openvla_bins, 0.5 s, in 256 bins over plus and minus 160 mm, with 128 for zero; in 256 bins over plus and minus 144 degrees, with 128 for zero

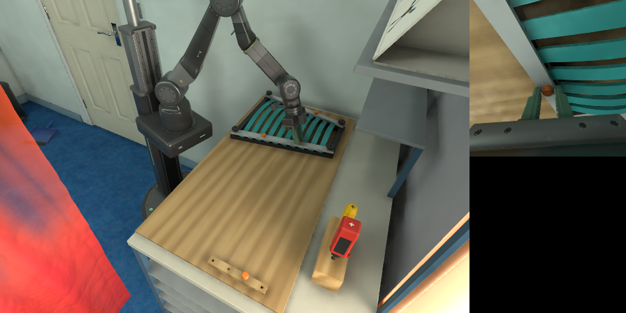R 261 -70 1101, 28 83 48, 59 -54 60, 21. Base. Camera 745, 1 -74 -67

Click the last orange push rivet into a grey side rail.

128 118 115 128 128 128 65 128 128 128
